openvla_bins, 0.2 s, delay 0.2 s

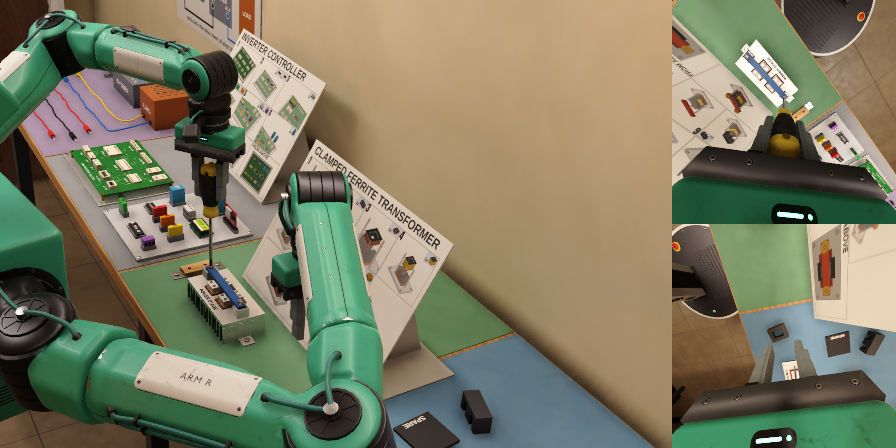R -36 146 1251, -7 87 49, 86 -20 46, 30. L -217 -58 1515, -6 87 48, -93 -23 29, 31. Camera 922, 6 -87 -49

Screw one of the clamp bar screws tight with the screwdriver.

128 128 128 128 128 128 69 127 128 128 133 55 88 0
